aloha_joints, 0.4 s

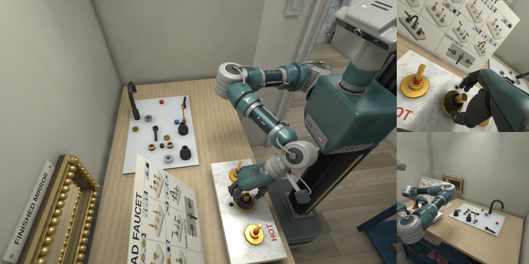R joints 99 -5 -93 110 64 -102 119, 391 189 97, 1 2 -100, 99 -11 1, 51, tips 14 14 124, 23 80 126, 7 80 125, -10 40 65, -22 40 58. Torso joints 576. Base. Camera 566 456 717, -7 -67 -74, -99 12 -2
[1.720, -0.085, -1.624, 1.920, 1.114, -1.776, 2.085, 0.53, 0.014, 0.014, 0.124, 0.023, 0.080, 0.126, 0.007, 0.080, 0.125, -0.010, 0.040, 0.065, -0.022, 0.040, 0.058, 0.576, 0.000, 0.000, 0.000]

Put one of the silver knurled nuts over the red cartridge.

[1.760, 0.031, -1.570, 1.951, 1.130, -1.724, 1.905, 0.53, 0.015, 0.014, 0.124, 0.023, 0.080, 0.126, 0.007, 0.080, 0.125, -0.010, 0.040, 0.066, -0.022, 0.039, 0.059, 0.576, 0.000, 0.000, 0.000]
